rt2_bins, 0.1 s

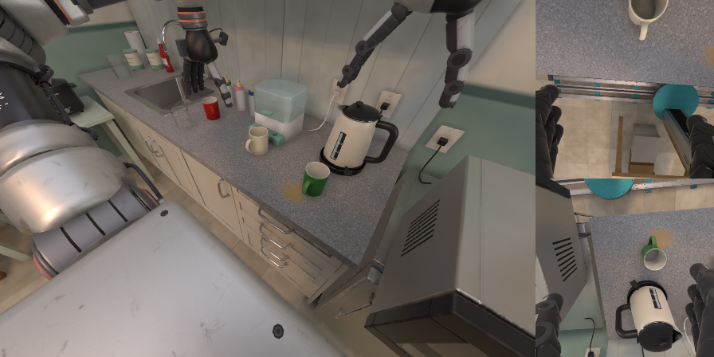R 476 86 390, 0 0 -100, 0 100 0, 126, tips 0 -75 145, 23 74 147, 0 74 147, -23 74 147. L 417 512 285, 0 0 -100, 0 -100 0, 126, tips 0 76 145, 23 -74 147, 0 -74 147, -23 -74 147. Base. Camera 112 50 498, 53 43 -73, 63 -78 0

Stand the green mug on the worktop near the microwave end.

0 128 128 128 128 128 128 0 128 128 128 128 128 128 128 128 128 128 128 128 128 128 128 128 128 128 0 128 128 128 128 128 128 128 128 128 128 128 128 128 136 128
